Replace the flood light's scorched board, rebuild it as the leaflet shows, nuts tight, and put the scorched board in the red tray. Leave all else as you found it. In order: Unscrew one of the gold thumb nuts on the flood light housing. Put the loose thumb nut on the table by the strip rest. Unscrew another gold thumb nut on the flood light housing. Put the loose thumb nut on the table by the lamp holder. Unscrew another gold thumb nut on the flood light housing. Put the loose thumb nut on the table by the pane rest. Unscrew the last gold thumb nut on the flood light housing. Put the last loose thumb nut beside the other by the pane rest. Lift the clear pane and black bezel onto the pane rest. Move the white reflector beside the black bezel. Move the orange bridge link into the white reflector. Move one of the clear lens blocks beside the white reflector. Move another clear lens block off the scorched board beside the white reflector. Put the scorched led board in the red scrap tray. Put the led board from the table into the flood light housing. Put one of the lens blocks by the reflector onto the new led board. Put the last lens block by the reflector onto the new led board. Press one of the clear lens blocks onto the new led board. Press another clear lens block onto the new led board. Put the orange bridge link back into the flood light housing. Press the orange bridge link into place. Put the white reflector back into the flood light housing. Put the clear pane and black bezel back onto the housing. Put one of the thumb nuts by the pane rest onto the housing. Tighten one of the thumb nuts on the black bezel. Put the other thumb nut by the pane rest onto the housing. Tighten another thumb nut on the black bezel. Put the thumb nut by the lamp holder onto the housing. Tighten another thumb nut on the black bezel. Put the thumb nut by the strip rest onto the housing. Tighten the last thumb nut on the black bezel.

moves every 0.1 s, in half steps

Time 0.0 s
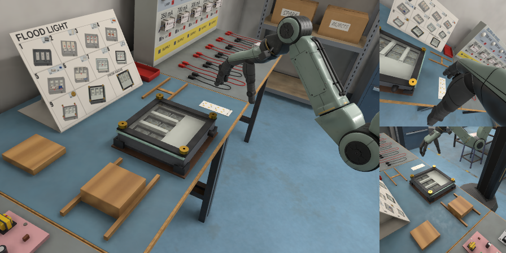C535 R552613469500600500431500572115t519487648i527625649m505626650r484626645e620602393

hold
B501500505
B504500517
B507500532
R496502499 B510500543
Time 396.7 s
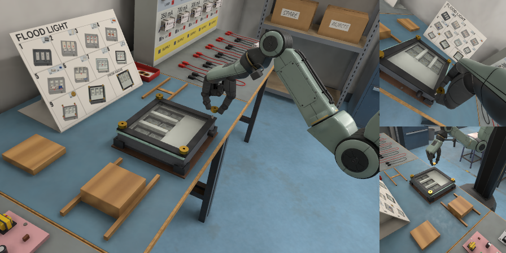C535 R536622454500600500410500543011t520534648i521575651m509553577r487551568e616604388

hold
R500512500
R498524501
R498524501
R500518500
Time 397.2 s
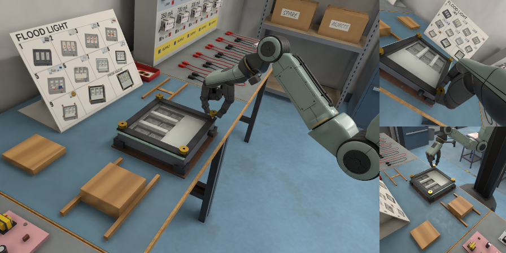C535 R536626455500600500410500543011t520534648i521575651m509553577r487551568e617604387

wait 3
R500500500t500503499i500497499
Rt500499500i500499500
Ri500501500
hold
Rt500499500i500501500
Ri500501500
Rt500497500i499503500
Rt500498500
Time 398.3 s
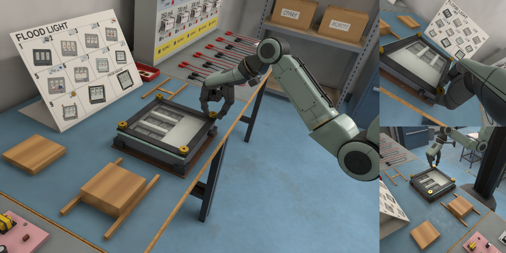C535 R536627455500600500410500543014t520532649i521577651m509553577r487551568e617604387

Rt500499500i500503500m500499503r500499504
Rt500501500i500501499m500500505r500498507
Rt499502500m500500505r500498508
Rm499500509r500499506
Rr500499504
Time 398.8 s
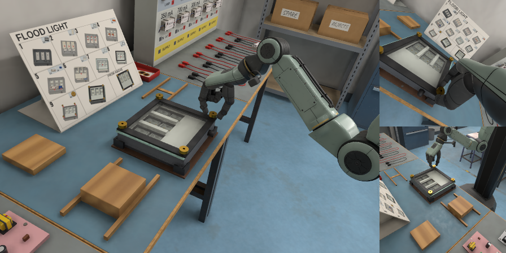C535 R536627455500600500410500543015t520532649i520580650m508553584r487549577e617604387

Rm500500505
Rm500500502r500500502
R498500507r500500501
R492502523
R486502518
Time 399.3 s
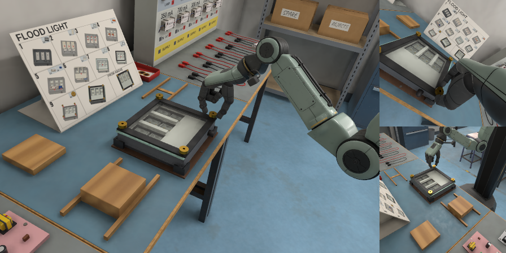C535 R535628457500600500410500543017t519530649i520580650m508552589r487548580e616604388

R486500493
R481498476t500506499
R470500473t502508499
R478500473t504511499
R506498474t504513498
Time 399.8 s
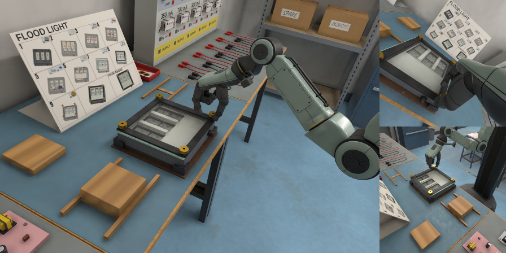C535 R530628452500600500410500543017t519530649i520580650m508552589r487548580e616604387

R532500481t502509498
R547500496500500500500t500499500
R540500512t499496501
R523500525
R521502534i499496500
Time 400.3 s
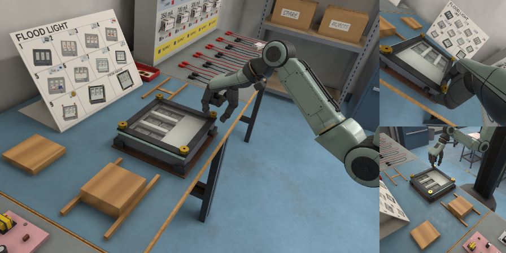C535 R538627451499600500410499543016t520534648i521587651m508552589r487548580e620605384

R533502533t499499500i499492499
R526502528i500488498
R494500526i501486498
R463500516
R451500503i500501500
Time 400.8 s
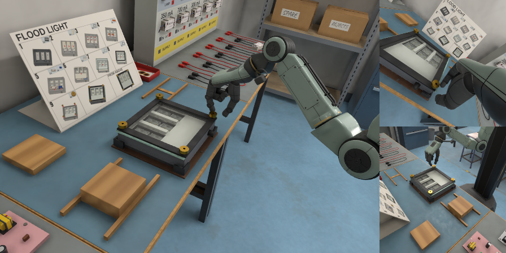C535 R539627459500600500410500543012t519533648i521576649m508552589r487548580e617604389

R460500488i499504500
R477498475
R481498468
R469500469t507506500i500501501
R476500473t508509499
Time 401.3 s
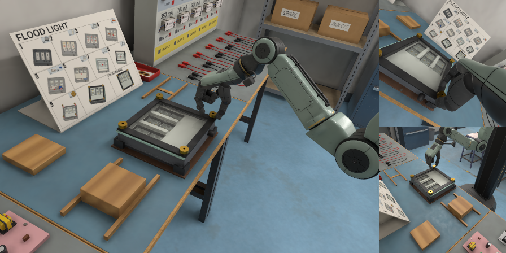C535 R531627453500600500410500543022t517525650i520579650m508552589r487548580e615603388

R506500474t506511498
R535500483t501505499
R548500496t499499500
R540500512t498498501
R524502527t498498501
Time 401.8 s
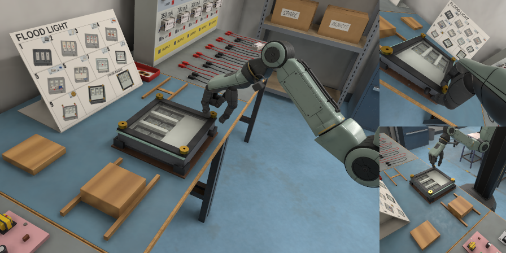C535 R538627450499600500410499543015t521534648i521583651m508552589r487548580e620605383

R522502536i499497499
R533502533i499492498
R526500528i500489498
R494500524i501487498
R465500515
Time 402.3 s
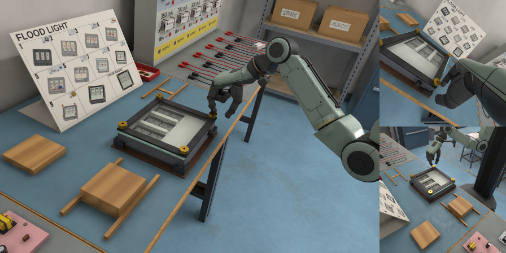C535 R542627458499600500410500543013t520533649i520578650m508552589r487548580e619604387

R451500503i500501500
R460500488
R477498475
R479498468i500502500
R469500469t506506499
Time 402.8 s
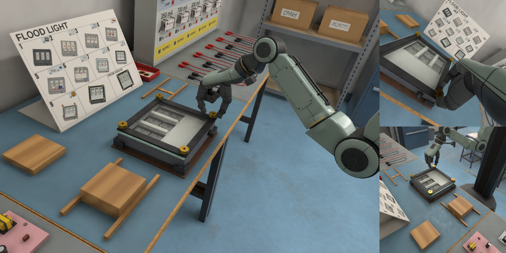C535 R533628455500600500410500543021t515526650i521579650m508552589r487548580e616603388

R478500473t507509498
R506500476t505511498
R535500483t501504499
R548500496t499499500
R540500512t498498501
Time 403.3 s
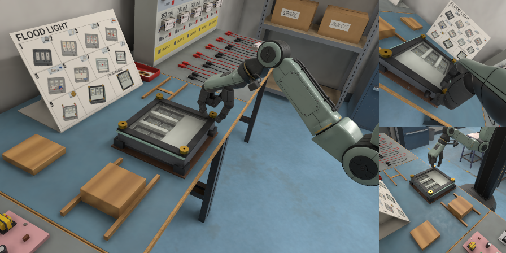C535 R536627450500600500410500543012t521535648i521580650m508552589r487548580e620605383

R524500527t498498501
R522502536i499497500
R533502533i499492499
R526500528i499489499
R494500524i500487498
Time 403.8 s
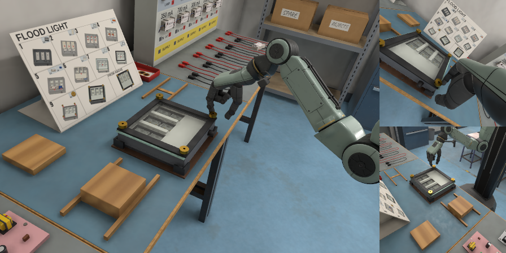C535 R543628457499600500410500543016t519532649i520583651m508552589r487548580e620604386

R474500517
Ri500501500
hold
R502498501
hold
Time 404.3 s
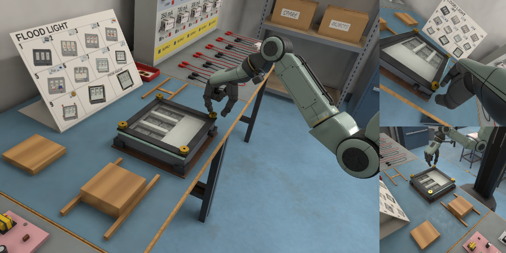C535 R539628460500600500410500543014t519533649i521579650m508552589r487548580e618604389

R489500497
R467502494
R463500487
R477500475
R479500468
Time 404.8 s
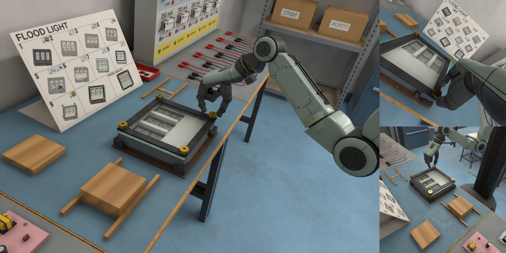C535 R534628457500600500410500543019t514528649i521579650m508552589r487548580e616603389

R469500469t507506499
R478500473t508509499
R506500476t505512498
R535500483t501505499
R548498496t499499500
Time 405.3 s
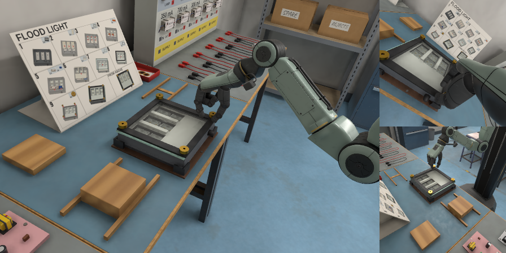C535 R533628450500600500410500543011t522536648i521579650m508552589r487548580e618604384

R540498512t498497501
R523502525
R522502536
R534502535i499493499
R526502528i499489498
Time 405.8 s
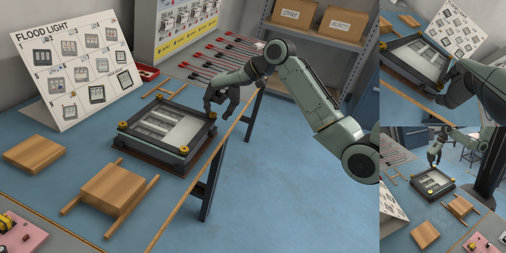C535 R540627455499600500410499543019t520532649i520588651m508552589r487548580e620604385

R496500524i500487498
R465500515i500493499
R451502503i500501500
R458502488
R477498475
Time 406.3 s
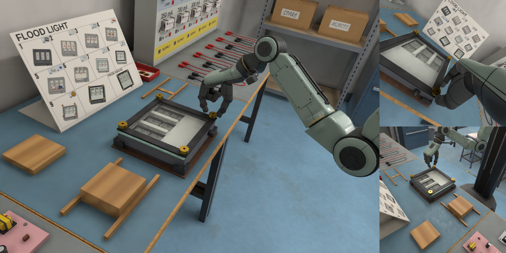C535 R534628458501600500410501543017t517529649i521578650m508552589r487548580e616603389

R481498468t503504499i500502500
R470500471t506507499
R477498475t506509499
R506498476t504511498
R534500481t500504499
